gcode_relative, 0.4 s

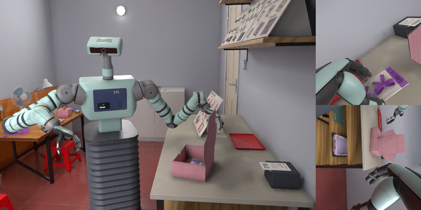R 464 -225 173, 54 2 -84, -3 100 0, 56, tips 13 5 105, 18 73 105, 4 74 105. L 287 571 141, 26 -14 -96, -42 -91 2, 51, tips 13 -7 105, 18 -70 106, 3 -70 106. Base. Camera 1534 -150 573, -94 28 -20, 29 96 -2

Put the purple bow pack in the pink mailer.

T1 G91 G1 X0.0 Y0.0 Z0.0 A0.0 B0.0 C0.0 S56.1
T2 G91 G1 X37.6 Y-71.8 Z3.8 A-0.4 B-0.4 C-12.9 S35.8
